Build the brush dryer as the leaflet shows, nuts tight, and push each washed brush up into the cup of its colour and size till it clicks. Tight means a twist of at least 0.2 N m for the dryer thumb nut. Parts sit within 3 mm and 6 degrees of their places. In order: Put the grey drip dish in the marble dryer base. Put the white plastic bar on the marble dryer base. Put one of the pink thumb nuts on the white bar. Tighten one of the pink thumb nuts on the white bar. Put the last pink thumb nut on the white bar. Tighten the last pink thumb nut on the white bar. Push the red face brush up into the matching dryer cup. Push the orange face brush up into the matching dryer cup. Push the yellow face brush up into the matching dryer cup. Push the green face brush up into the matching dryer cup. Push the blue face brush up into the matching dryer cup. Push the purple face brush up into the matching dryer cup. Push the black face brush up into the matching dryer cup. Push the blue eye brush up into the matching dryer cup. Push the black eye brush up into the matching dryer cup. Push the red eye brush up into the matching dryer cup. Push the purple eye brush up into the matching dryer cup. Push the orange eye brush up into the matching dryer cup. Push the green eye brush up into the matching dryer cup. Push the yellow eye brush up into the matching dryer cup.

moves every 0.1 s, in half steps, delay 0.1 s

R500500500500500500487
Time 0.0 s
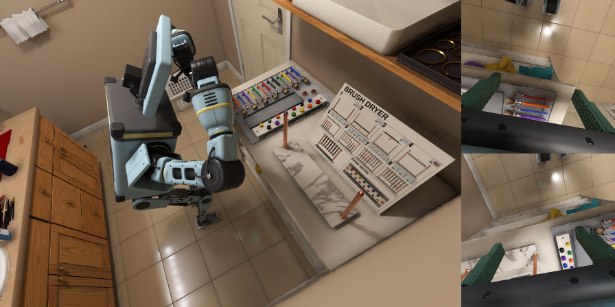C556 R460653386499600500459500591110e467634318 L425676455500600500459500591110e395638524

R506506509500512500500
R514518523500530500500
R525532540500552500500
R536546556500574500500e510498533
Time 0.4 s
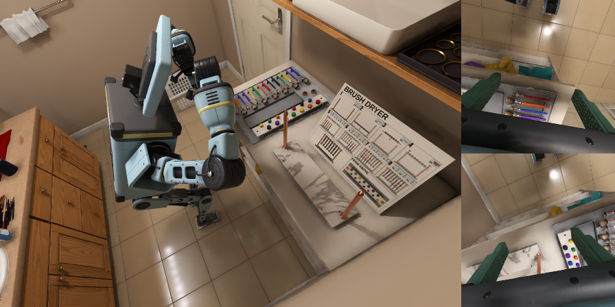C556 R462655390499600500473500596097e468634320 L425676455500600500459500591110e395638524

R542552565500586500500e511496539
R543554570500590498500e511496547
R543554570502590498500e511500547
R543554570502592498500e510502551
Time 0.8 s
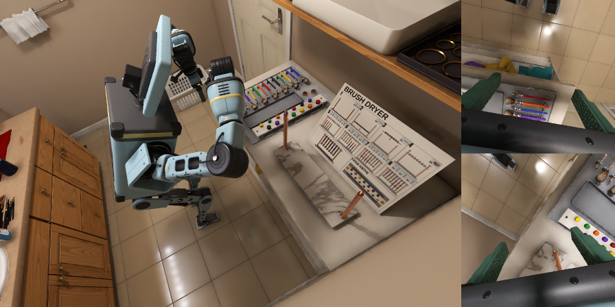C556 R471667403499600499536501593097e470633328 L425676455500600500459500591110e395638524

R544554568500592498500e510502555
R543556570500592498500e509504559
R543554570502590498500e508508563
R543556570502592498500e506510564
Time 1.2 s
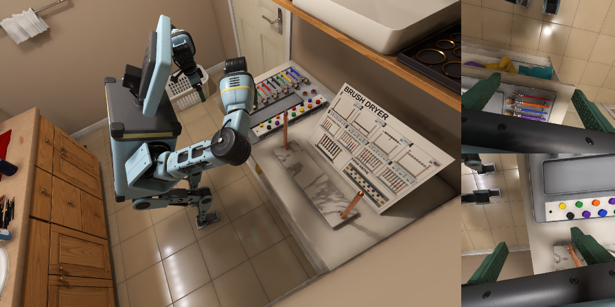C556 R481679418500600499587501549097e473634341 L425676455500600500459500591110e395638524

R545556570502592498500
R543554570502592498500
R543554572500592500500
R543554572500592500500
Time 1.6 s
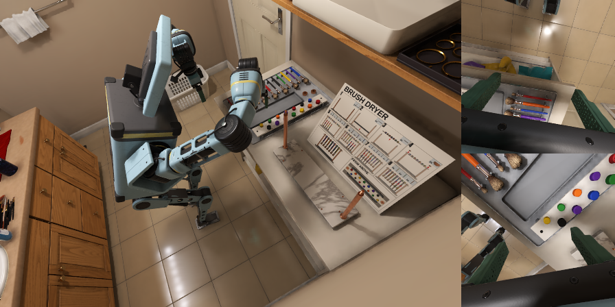C556 R490691433500600499598500482097e474637355 L425676455500600500459500591110e395638524

R543556570502592498500
R544554568502590498500
R537550560502578498500
R528546546500562498500
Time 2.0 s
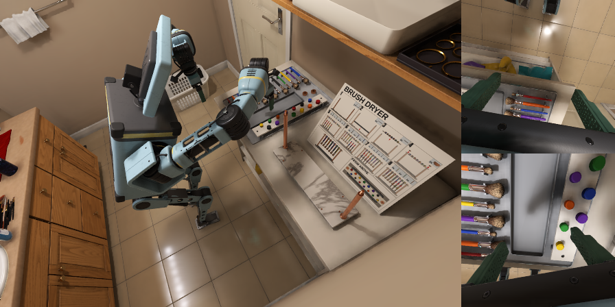C556 R500702447499600500566501425097e472644373 L425676455500600500459500591110e395638524

R519544530500540498500
R509546516500520498500e493520523
R505534507
R502516502
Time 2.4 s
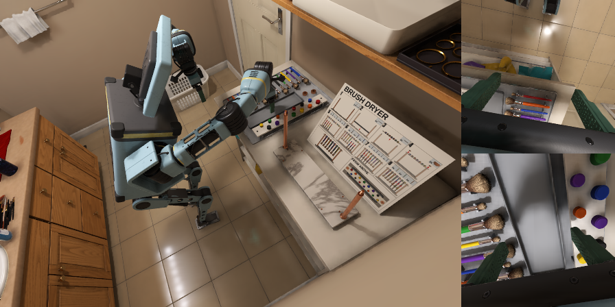C556 R503712453500600499544500410097e470650383 L425676455500600500459500591110e395638524

R500502500502500500500
hold
hold
R500510502
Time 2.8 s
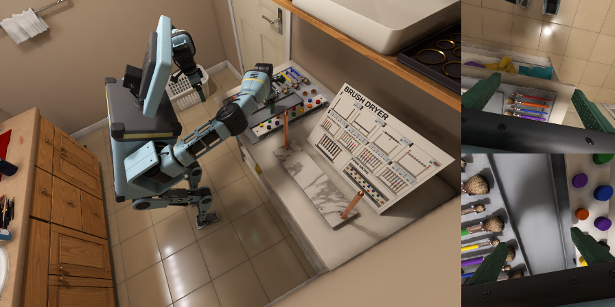C556 R503713453500600500544500410097e470651383 L425676455500600500459500591110e395639524

R498524502
R496538501500500502500
R498544502
R498544502
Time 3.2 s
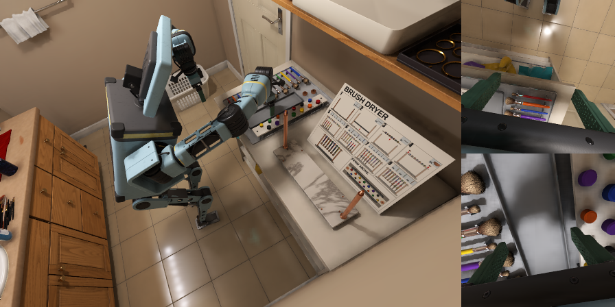C556 R503719453499600500544501410097e470654384 L425676455500600500459500591110e395639524

R500536500
R500524498
hold
hold
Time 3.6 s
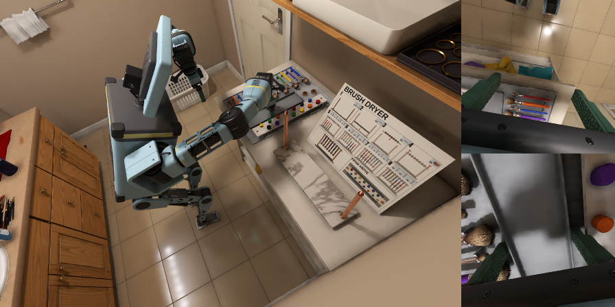C556 R503726453499600500544501410097e471658384 L425676455500600500459500591110e395639524

R500500502500500500460
R500500502500500500460
R500500500500500500460
R500500500500500500490
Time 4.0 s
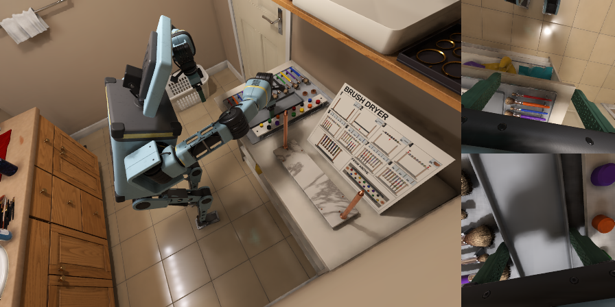C556 R503726453499600500544501410090e471658384 L425676455500600500459500591110e395639524

R500500500500500500490
R500500500500500500490
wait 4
R500478500
R498454498
R498438491502496498500
R492438478500490498500
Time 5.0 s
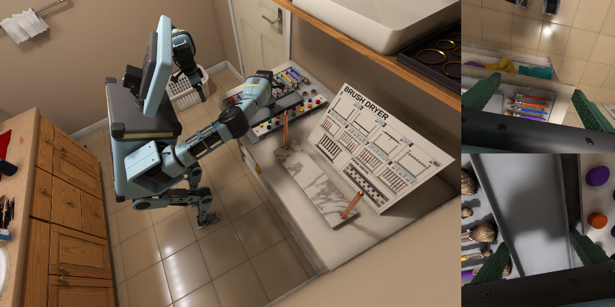C556 R503721453499600500544501410090e471655384 L425676455500600500459500591110e395639524

R487452453500480498500
R482474427503470496500
R478484404503462496500
R475484389503454496500e518470369
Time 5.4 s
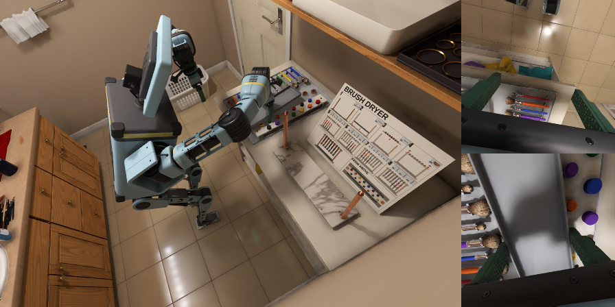C556 R500711444501600501557501418090e474647370 L425676455500600500459500591110e395639524

R477482381503450496500e508474367
R483484378501448496500
R489486378500446498500
R498486377500446500500
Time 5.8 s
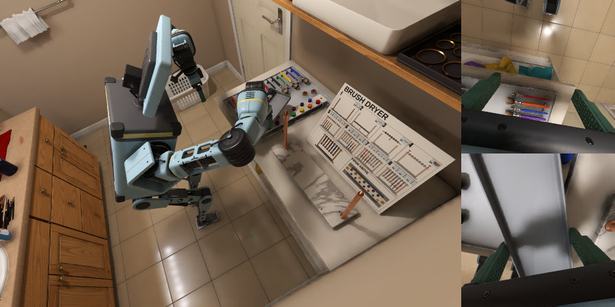C556 R494708419503600504582500443090e476642342 L425676455500600500459500591110e395638524

R508488375498444502500
R517490375496444501500e470516394
R528492377496444501500e467518408
R540494381493444503500e468520422
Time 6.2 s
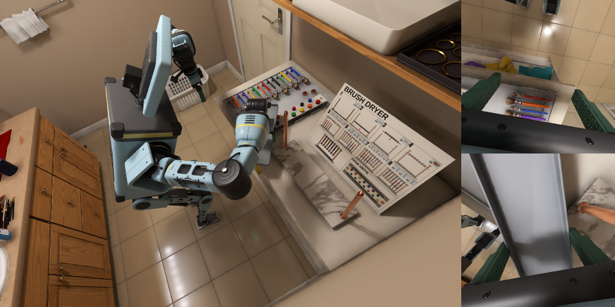C556 R495705392502600505598499482090e470645316 L425676455500600500459500591110e395638524

R553498386489444502500e474518444
R566498391487446502500e481514462
R575500397487450502500e488510477
R584502402488452500500
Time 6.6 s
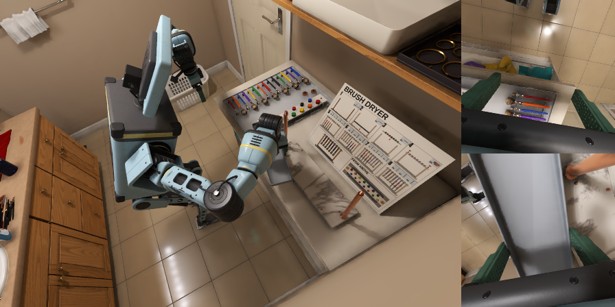C556 R505704368499600499597501524090e464649303 L425676455500600500459500591110e395638524

R591504410488458498500
R596504417491464496500
R601506432498478498500
R603508451504492501500
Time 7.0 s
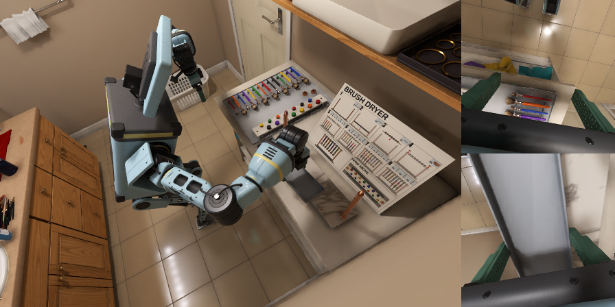C556 R524705348502600492584503554090e464651302 L425676455500600500459500591110e395639524

R587508481510510502500
R566510507512522502500
R538522512508520502500
R516538509504512501500
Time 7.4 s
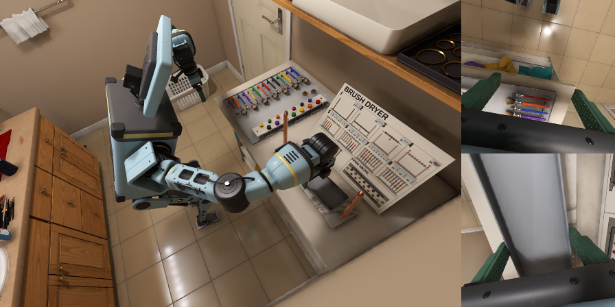C556 R542707342500600498587501550090e471653313 L425676455500600500459500591110e395639524

R507546504e503512507
R502544502
R500526502
hold
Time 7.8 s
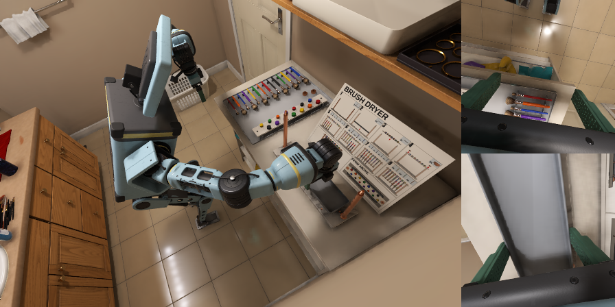C556 R545716343499600500589500546090e473656316 L425676455500600500459500591110e395638524

hold
hold
hold
R506506501
R508512502
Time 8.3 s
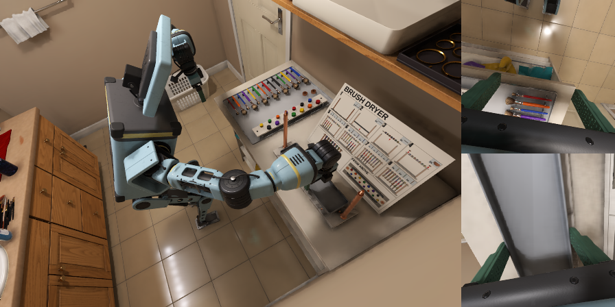C556 R544717343499600500589501546090e473657316 L425676455500600500459500591110e395638524

R505518503
R502518502
R500514500
R500510500
